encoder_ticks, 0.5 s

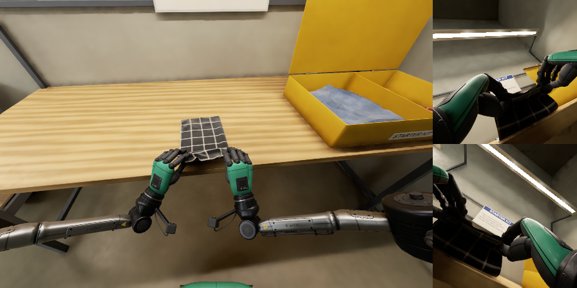R joints 62 36 -109 102 -78 -88 125, 503 -31 887, 96 24 -13, 13 3 99, 0, tips 16 44 122, 22 56 126, 4 55 124, -12 52 122, -28 54 109. L joints 57 55 -102 103 -102 -71 153, 490 95 886, 83 -54 -13, -11 7 -99, 0, tips 15 -44 122, 20 -57 125, 4 -55 124, -13 -52 122, -27 -55 109. Torso joints 225. Base. Head 0 36. Camera 151 0 1279, 72 0 -70, 0 -100 0
2757,2456,802,3212,1162,1047,3470,0,16,44,122,22,56,126,4,55,124,-12,52,122,-28,54,109,2699,2672,893,3224,891,1244,3793,0,15,-44,122,20,-57,125,4,-55,124,-13,-52,122,-27,-55,109,225,0,0,2048,2048,2456

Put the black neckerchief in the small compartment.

2847,2510,858,3293,1278,1167,3437,0,18,58,116,20,44,121,5,52,123,-12,50,122,-28,52,109,2779,2719,949,3303,1008,1387,3752,0,17,-58,117,20,-47,121,4,-51,123,-13,-51,122,-27,-54,109,226,0,0,2048,2048,2456
